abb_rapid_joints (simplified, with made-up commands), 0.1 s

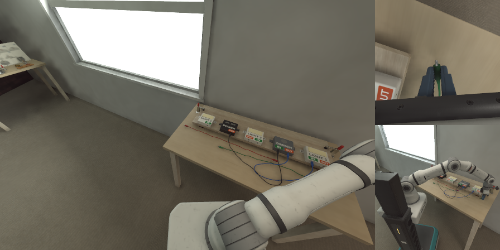R joints 73 63 58 0 59 21, 273 -680 858, 0 -1 -100, -100 6 0, 10. Torso joints 516. Base. Camera 5 148 1551, 71 -2 -70, -2 -100 0
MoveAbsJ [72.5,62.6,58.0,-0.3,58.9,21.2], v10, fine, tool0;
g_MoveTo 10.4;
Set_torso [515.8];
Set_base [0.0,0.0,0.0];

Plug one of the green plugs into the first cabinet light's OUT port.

MoveAbsJ [71.6,59.0,62.9,0.0,58.1,-0.1], v200, fine, tool0;
g_MoveTo 0.0;
